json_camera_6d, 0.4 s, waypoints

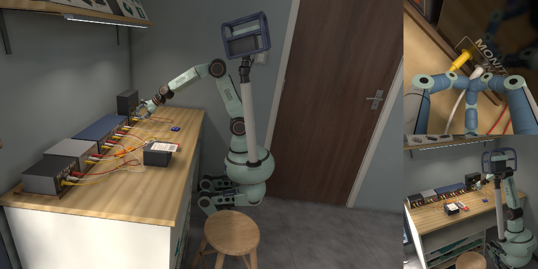R -407 -106 1534, -75 63 21, -21 -53 82, 0, tips 0 -10 133, 4 2 130, -8 6 134. Base. Camera 569, 7 -92 -39
{"arm": {"position": [-0.407, -0.106, 1.534], "rotation": [-0.625, -0.577, -0.526, -0.209, -0.525, 0.825], "gripper": 0.000, "thumb": [0.000, -0.010, 0.133], "index": [0.004, 0.002, 0.130], "middle": [-0.008, 0.006, 0.134]}, "base": [0.000, 0.000, 0.000]}

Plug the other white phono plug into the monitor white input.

{"arm": {"position": [-0.406, -0.106, 1.535], "rotation": [-0.625, -0.577, -0.525, -0.209, -0.525, 0.825], "gripper": 0.012, "thumb": [0.000, -0.018, 0.132], "index": [0.015, 0.009, 0.132], "middle": [-0.015, 0.009, 0.132]}, "base": [0.000, 0.000, 0.000]}
